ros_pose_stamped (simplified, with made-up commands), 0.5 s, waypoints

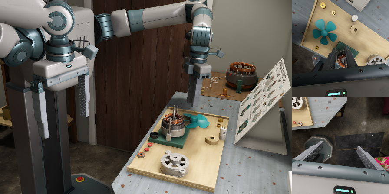R 457 -376 263, 0 0 -100, 0 -100 0, 128. L 571 180 153, -2 0 -100, 79 -61 -2, 30. Base. Camera 994 -867 635, -48 79 -39, 84 53 4
right_pose: {position: {x: 0.4575, y: -0.3759, z: 0.2632}, orientation: {x: -1.000, y: 0.001, z: 0.001, w: 0.001}}
right_gripper: {position: 0.1280}
left_pose: {position: {x: 0.5709, y: 0.1799, z: 0.1526}, orientation: {x: -0.897, y: -0.442, z: 0.011, w: 0.005}}
left_gripper: {position: 0.0300}
base: {forward: 0.0000, left: 0.0000, turn_left: 0.000}

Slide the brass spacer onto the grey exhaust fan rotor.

right_pose: {position: {x: 0.4569, y: -0.3754, z: 0.2632}, orientation: {x: -1.000, y: 0.001, z: 0.001, w: 0.001}}
left_pose: {position: {x: 0.6485, y: 0.3070, z: 0.0465}, orientation: {x: -0.897, y: -0.442, z: 0.008, w: 0.009}}
